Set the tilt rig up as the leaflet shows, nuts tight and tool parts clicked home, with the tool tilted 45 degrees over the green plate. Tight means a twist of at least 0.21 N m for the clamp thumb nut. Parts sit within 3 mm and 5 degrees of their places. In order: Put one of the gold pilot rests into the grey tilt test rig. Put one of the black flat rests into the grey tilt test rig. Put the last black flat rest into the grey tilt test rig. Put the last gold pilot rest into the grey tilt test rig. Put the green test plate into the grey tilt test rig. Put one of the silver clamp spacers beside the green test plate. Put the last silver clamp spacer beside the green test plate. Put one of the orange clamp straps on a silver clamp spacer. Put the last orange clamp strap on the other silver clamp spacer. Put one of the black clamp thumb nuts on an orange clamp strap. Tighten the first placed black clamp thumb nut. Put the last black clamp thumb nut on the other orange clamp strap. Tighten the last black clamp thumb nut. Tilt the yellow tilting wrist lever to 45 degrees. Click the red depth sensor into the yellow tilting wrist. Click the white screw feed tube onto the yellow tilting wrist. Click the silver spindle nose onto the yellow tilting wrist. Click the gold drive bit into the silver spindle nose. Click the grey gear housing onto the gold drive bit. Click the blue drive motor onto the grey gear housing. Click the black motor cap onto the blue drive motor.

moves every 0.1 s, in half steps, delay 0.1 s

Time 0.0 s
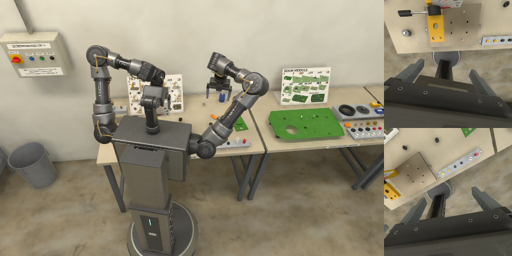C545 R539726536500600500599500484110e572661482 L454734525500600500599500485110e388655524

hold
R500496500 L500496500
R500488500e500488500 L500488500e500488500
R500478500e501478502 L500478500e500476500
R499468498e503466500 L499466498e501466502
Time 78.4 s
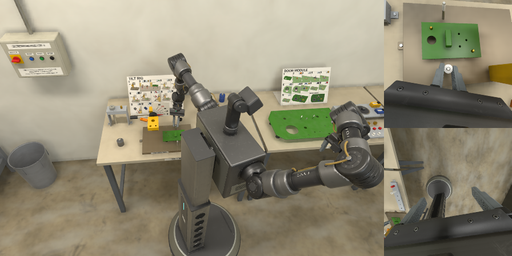C545 R656715419500600500539500408110e627650363 L474822573493585447401500514018e479701591

L500510500
L500510500
L500512500
L500512500
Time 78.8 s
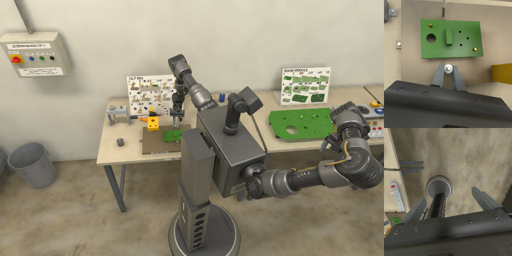C545 R656715419500600500539500408110e627650363 L474825573493585447401500514018e479703592

L500510500
L500510500
L500510500
L500508500
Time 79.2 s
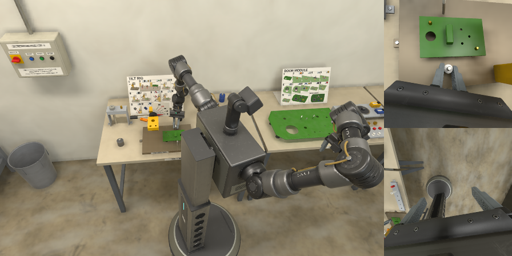C545 R656715419500600500539500408110e627650363 L474827573493585447401500514018e479705592

hold
hold
L500500500
hold
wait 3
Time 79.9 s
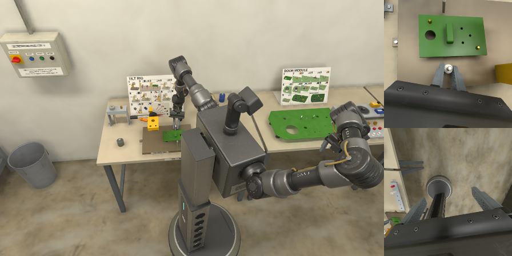C545 R656715419500600500539500408110e627650363 L474828573493585447401500514018e480706593

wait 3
L500500500500500500514
L500500500500500500511
hold
hold
L500496500
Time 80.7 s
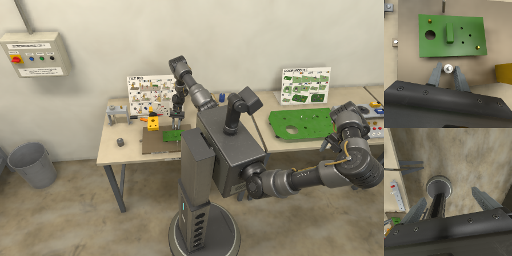C545 R656715419500600500539500408110e627650363 L474828573493585447401500514029e480706593

L500482500
L503466503
L516456520504494502500
L531454541505486503500
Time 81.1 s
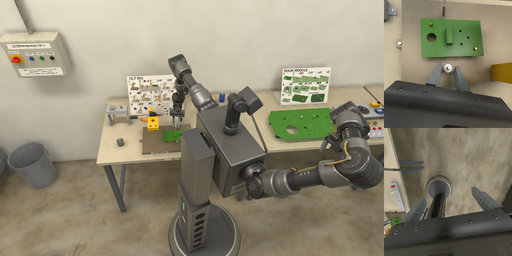C545 R656715419500600500539500408110e627650363 L475823574493585448401500513029e479703592

L549464569508478504500
L561476587509472505507
L570486598511466504500
L571492599511462504500
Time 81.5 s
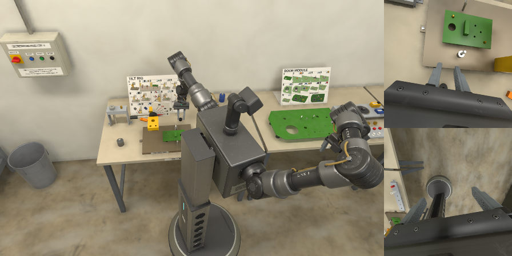C545 R656715419500600500539500408110e627650363 L487816592500589454400496493036e479699590

L570496598511460504500
L570498595511460504500
L571500597511458504500
L571500599510458502500
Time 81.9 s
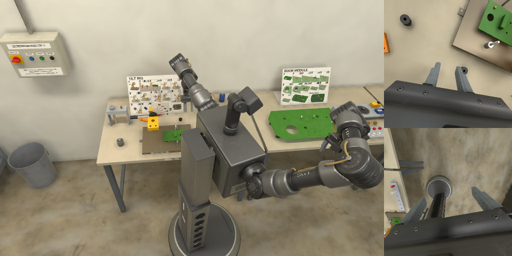C545 R656715419500600500539500408110e627650363 L502815612510592462407495464036e482705594

L570504598508458501500
L570506598507458499500
L567510595507462499500
L562510591507466499500
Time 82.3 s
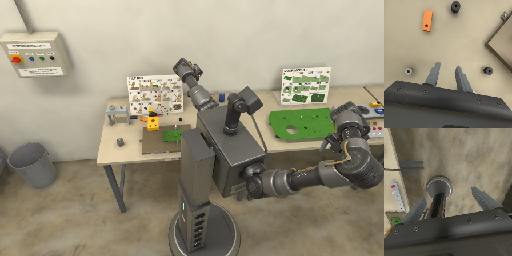C545 R656715419500600500539500408110e627650363 L515816630519593470420497440036e487714598

L546512568504474499500
L527512540502484499500
L519510523500492500500e550552513
L518508522500494500500e555530514
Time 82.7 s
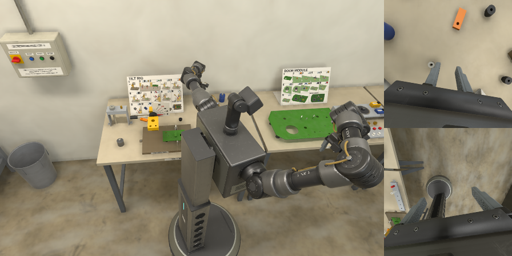C545 R656715419500600500539500408110e627650363 L524819643524594476431499427036e499734602

L521508522500492500500e564518515
L520508525500492500500e571514514
L521514529500492500500e586516510
L521520535503492500500e569516505
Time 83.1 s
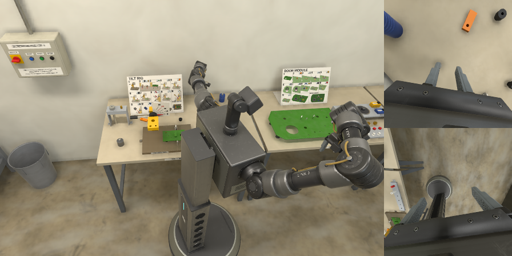C545 R656715419500600500539500408110e627651363 L528821648526594477436499423036e514738605

L514524530503492500500e535512502
L504524515e513512500
L498520501e503512497
L497512500e500508500
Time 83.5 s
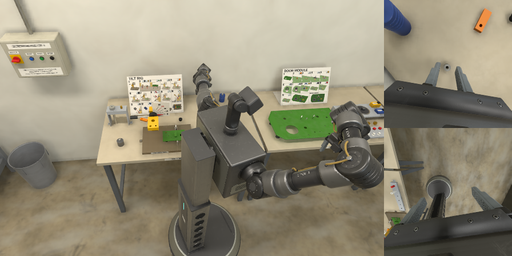C545 R656715419500600500539500408110e627650363 L530825651527594479438500421036e519740605

hold
hold
hold
hold
hold
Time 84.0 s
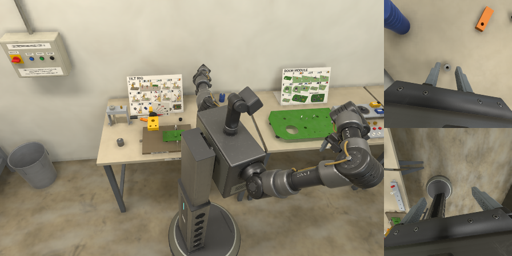C545 R656715419500600500539500408110e627651363 L530826652527594479438500421036e519741605

hold
L500506500
L500514500
L500524500
L498532501
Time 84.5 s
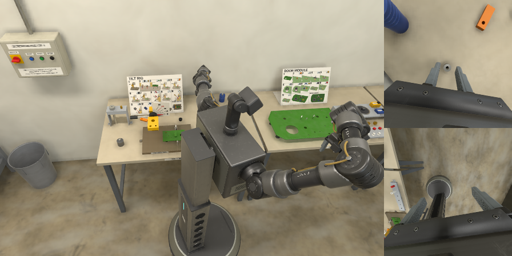C545 R656715419500600500539500408110e627651363 L530829652527594479439500421036e520743605

L500528500
L500518500
L498508501
hold
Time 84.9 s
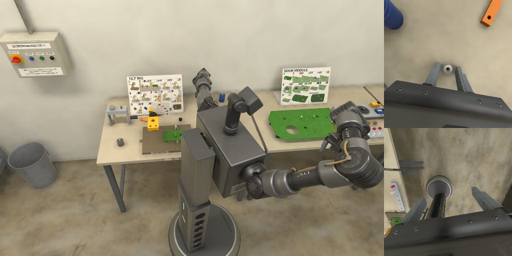C545 R656715419500600500539500408110e627651363 L530833652527594479438500421036e521746604

L500500500
hold
L500500500500500500474
hold
L500500500
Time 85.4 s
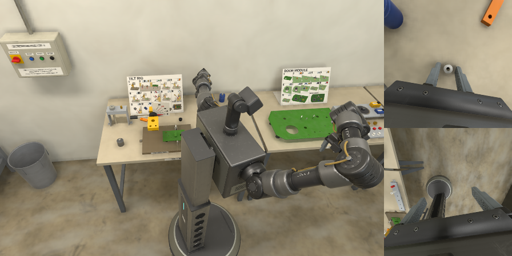C545 R656715419500600500539500408110e627651363 L530833652527594479439500421021e521746604

hold
hold
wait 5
L502486499
L502474499
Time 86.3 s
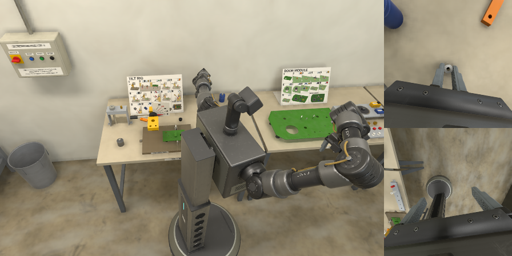C545 R656715419500600500539500408110e627651363 L530833652527594479438500421018e521745604

hold
L499496498
hold
hold
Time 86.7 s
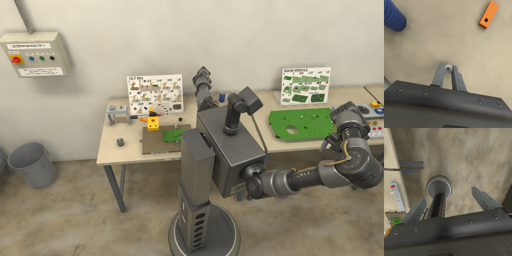C545 R656715419500600500539500408110e627651363 L530830652527594479438500421018e520744604

hold
hold
L499498498
R499494498e502494499 L499492498e502494499
